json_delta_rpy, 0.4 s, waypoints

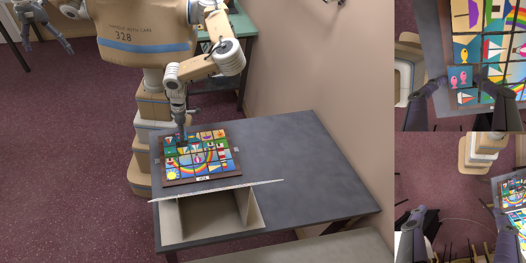R 352 -210 434, 0 0 -100, 0 100 0, 126, tips 0 -74 146, 0 74 147. L 319 195 34, 7 2 -100, 95 30 8, 51, tips 0 34 146, 0 -34 147. Base. Camera 1008 372 860, -65 -10 -75, -14 99 -1

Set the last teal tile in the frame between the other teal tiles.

{"right": {"position": {"x": -0.4, "y": -1.1, "z": -0.1}, "rotation": {"roll": 0.1, "pitch": 0.0, "yaw": 0.0}}, "left": {"position": {"x": 10.5, "y": 2.5, "z": 4.4}, "rotation": {"roll": 2.1, "pitch": -7.0, "yaw": -0.2}, "grip": 0.43, "thumb": {"thumb_x": 0.0, "thumb_y": 1.5, "thumb_z": -0.1}, "index": {"index_x": 0.0, "index_y": -1.6, "index_z": 0.0}}}
